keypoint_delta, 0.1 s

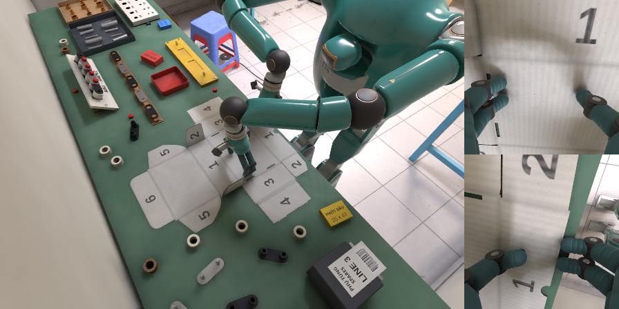R 104 745 666, -14 98 -15, 69 21 70, 33, tips 0 -24 130, 12 28 131, -12 23 130. L 19 731 488, 7 100 2, -55 2 83, 81, tips 0 50 145, 12 -49 147, -12 -48 147. Base. Camera 751, 0 82 57, 100 1 0

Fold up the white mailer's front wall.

R500503501503501503497499496t500500500i500494501m500500500 L502516496508497497491503522t500500500i500507503m500499500 B500500500
